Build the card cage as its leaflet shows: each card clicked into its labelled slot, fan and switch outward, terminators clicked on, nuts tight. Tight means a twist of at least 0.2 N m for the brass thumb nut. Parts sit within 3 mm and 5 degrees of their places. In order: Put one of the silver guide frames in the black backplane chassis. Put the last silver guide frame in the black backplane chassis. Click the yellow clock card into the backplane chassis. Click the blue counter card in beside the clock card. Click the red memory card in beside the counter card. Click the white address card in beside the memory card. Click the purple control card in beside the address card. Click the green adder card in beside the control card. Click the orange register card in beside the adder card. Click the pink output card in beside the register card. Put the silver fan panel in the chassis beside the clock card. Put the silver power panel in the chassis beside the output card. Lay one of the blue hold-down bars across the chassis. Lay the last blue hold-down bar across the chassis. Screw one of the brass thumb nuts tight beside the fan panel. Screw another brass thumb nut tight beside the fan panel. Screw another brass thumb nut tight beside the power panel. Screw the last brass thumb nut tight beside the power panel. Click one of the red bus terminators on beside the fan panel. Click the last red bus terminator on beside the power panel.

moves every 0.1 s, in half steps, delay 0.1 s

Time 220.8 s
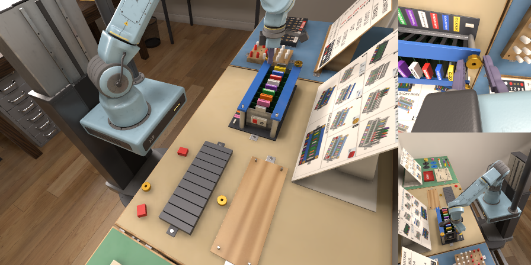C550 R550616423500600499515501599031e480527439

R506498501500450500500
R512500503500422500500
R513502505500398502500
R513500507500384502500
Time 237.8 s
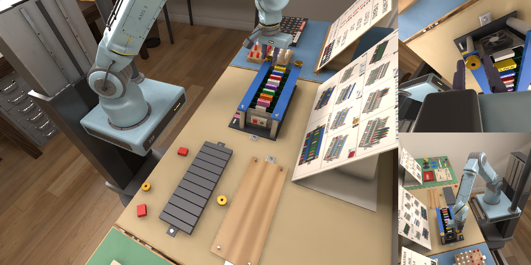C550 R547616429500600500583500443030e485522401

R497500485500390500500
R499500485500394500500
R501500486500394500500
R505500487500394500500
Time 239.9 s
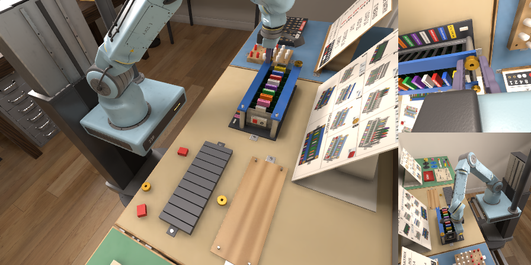C550 R549616424500600500553500585024e489527385

R494500509500606500500
R496500509500608500500
R498500510500606500500
R500500510500608500500
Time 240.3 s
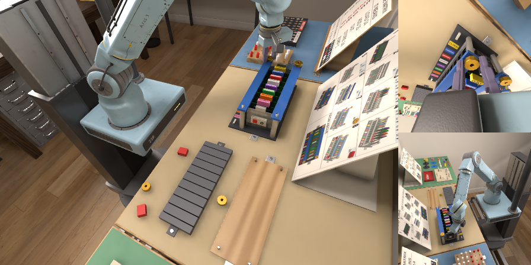C550 R548616426500600500597500523024e487524392

R504500511500608500500
R506500510500610500500
R508500508500612500500e499498531
R509498506500612500500
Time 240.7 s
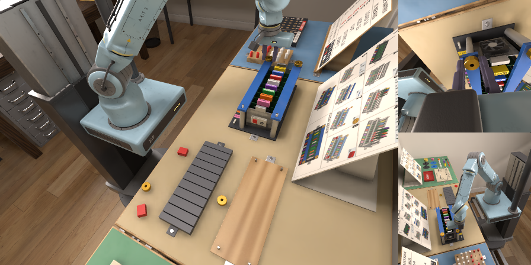C550 R548616429500600500576500435024e485522402

R511498505500612500500
R512498503500612500500
R513498499500614500500
R513498497500616500500
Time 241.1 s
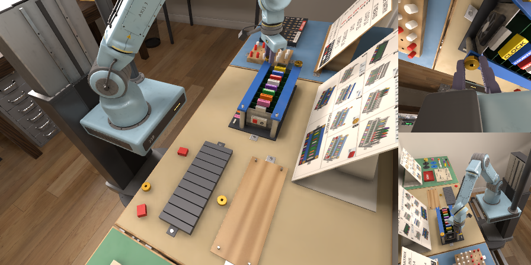C550 R551616430500600500501500400024e485522409

R512498494500618500500
R510498492500618500500
R509498490500616498500
R507498489500618498500
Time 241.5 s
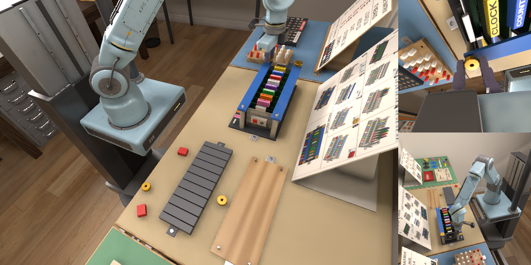C550 R553616429500600500431500427024e485523415

R503498486500618498500
R501498488500616498500
R499498487500616498500
R496496489500616498500
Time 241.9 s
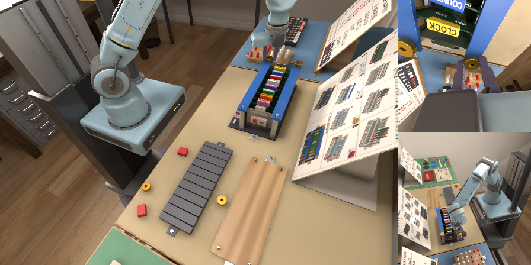C550 R554616427500600500400500509024e484524422

R494496488500618498500
R492496490500618498500
R489496493500616498500
R489496495500610498500
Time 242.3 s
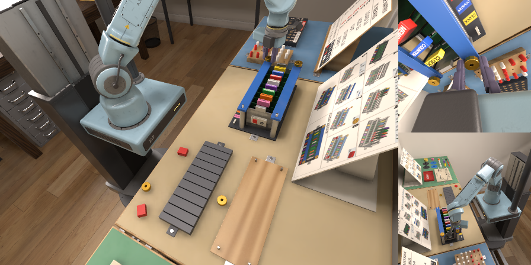C550 R552617425499600500444500583024e482525430

R490496498499594498500
R494496499499568498500e489502520
R498496500500534498500
R500496500500510500500
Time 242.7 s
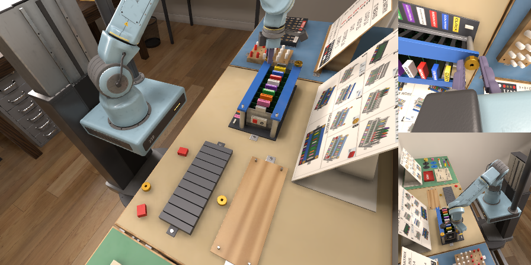C550 R550617425500600500513500599024e480526437

hold
hold
R501496496500500498510
R501496494500494498506
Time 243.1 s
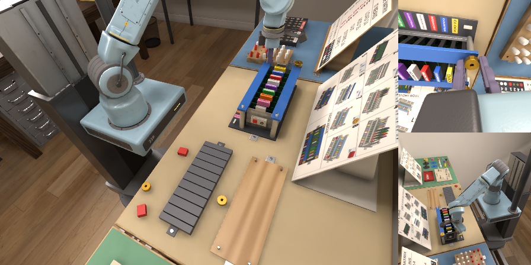C550 R550617425500600500515500599024e480526437

R503496495500474500500
R506502499500448502500
R510502500498420501500
R512500503498402500500
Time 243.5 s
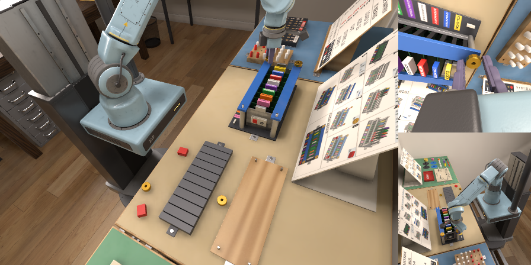C550 R551616424500600500495500600030e480526434

R511500507500394500500
R510500509500394502500
R510500511500394502500
R507500512500390502500
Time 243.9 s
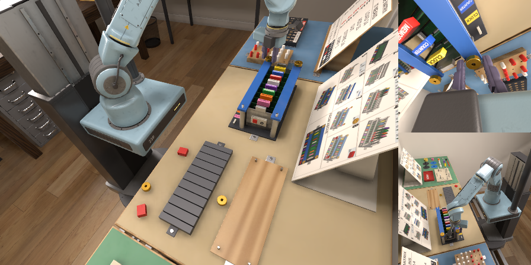C550 R553616425500600500427500568030e482524427

R503500513500390502500
R503500515500394500500
R499500512500414500500
R498500508500436500500
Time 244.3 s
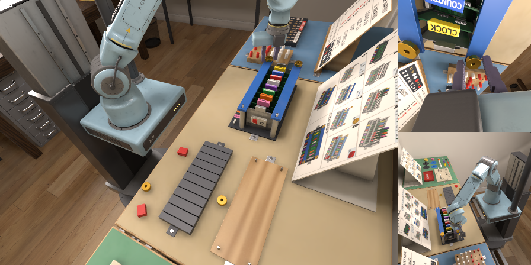C550 R554616428500600500401500485030e485524419

R499500504500466500500
hold
hold
R496502499500500500469
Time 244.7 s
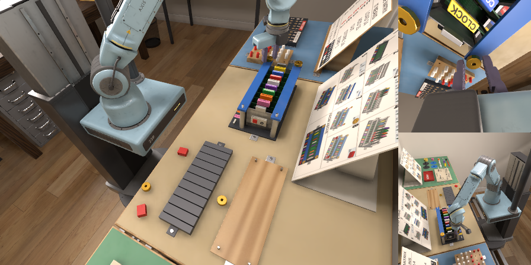C550 R554616429500600500407501463030e485524418

R494502499500504500500
R497500497500516500500
R501498496500532500500
R501498494500550500500
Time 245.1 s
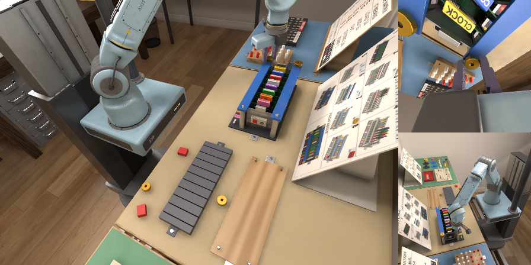C550 R554616428500600500404500471025e484523419

R501498494500560500500
R501498494500554500500
R501498496500542500500
R500498498500524500500
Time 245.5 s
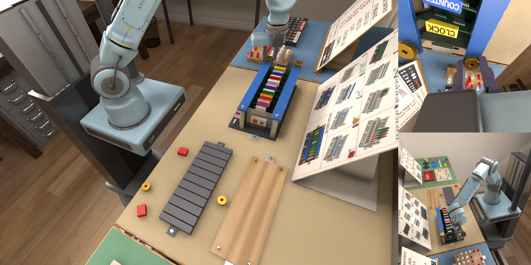C550 R554616427500600500400500506024e484524421

hold
hold
R500498498500516498500
R501498496500532498500
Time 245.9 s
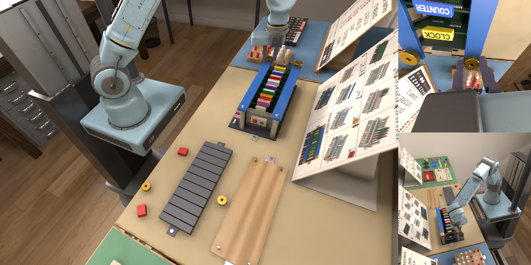C550 R554616427500600500401500517024e483524423

R501498496500538500500
R501498496500536500500
R500498498500524498500
hold
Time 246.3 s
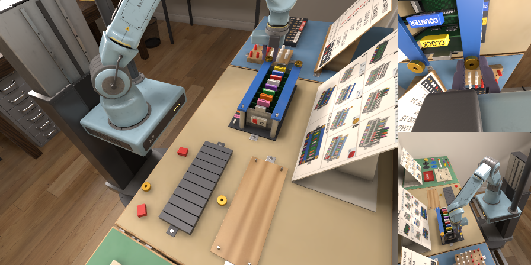C550 R553616426500600500408500540024e483524424

hold
R500498498500504500510
hold
hold
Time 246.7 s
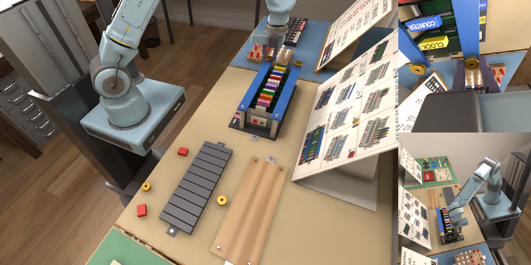C550 R553616426500600500409500541024e483524424

hold
hold
R502492500
R505482497
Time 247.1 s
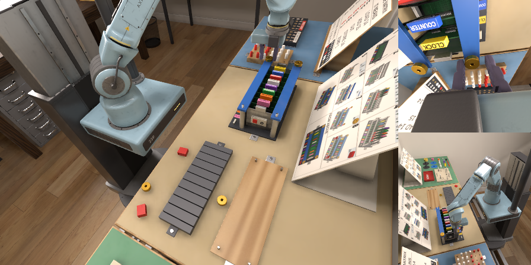C550 R553616426500600500409500542034e483524424

R502472492500496500500
R493470484500492500500
R482480463500482500500
R473492440500472500500
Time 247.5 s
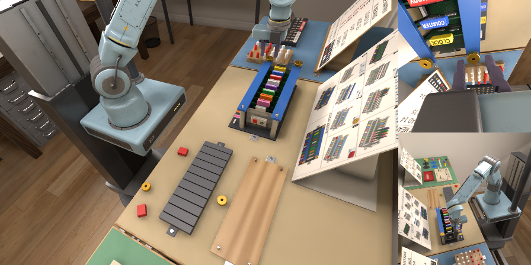C550 R553611424500600500408500540034e481522423

R466498424500466500500
R463500423500466500500
R463500421500464500500
R464500418500462502500
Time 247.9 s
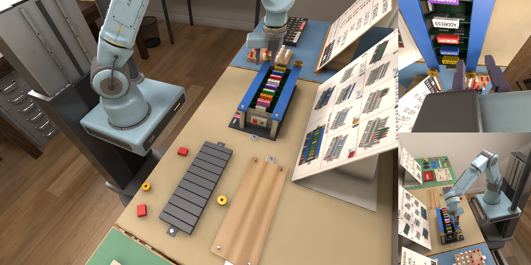C550 R545610407501600500401501514034e475515410

R463500420500464502500
R461500419500464500500
R462500417500462500500
R462500417500462500500
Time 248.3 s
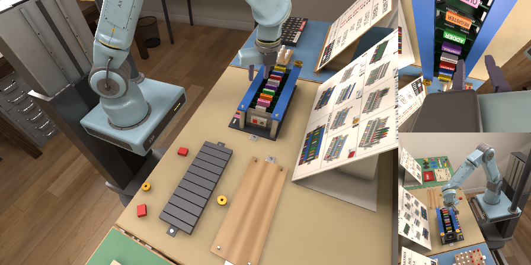C550 R538610391501600500401501489034e472512403

R463500420498462500500
R463498420498464500500
R463500420500464502500
R462500417500462502500
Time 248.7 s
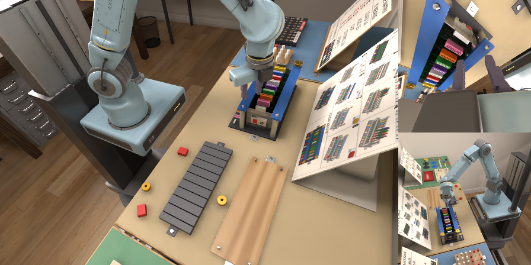C550 R530610374501600500408501461034e467510393

R463500421500464500500
R463500421500464500500
R463500421500464500500
R463500420500462500500
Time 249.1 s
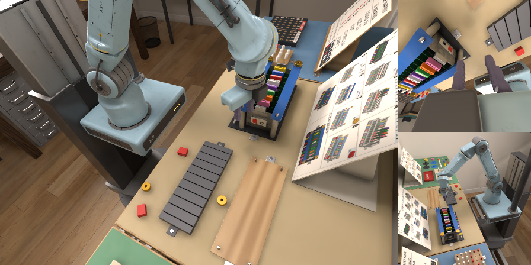C550 R520610353501600501425501434034e462509381

R463500420498462501500
R463500420498464501500
R461500419500464500500
R463500421500464500500
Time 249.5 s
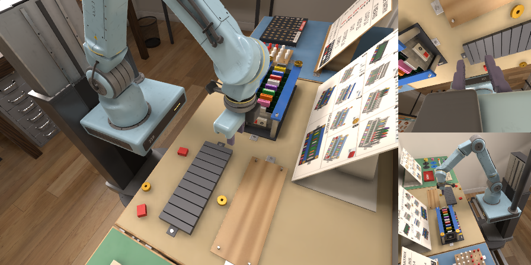C550 R513610338500600500444500417034e460509375

R463500420500462500500
R465502422500464500500
R469512431500468500500
R474524443500474500500
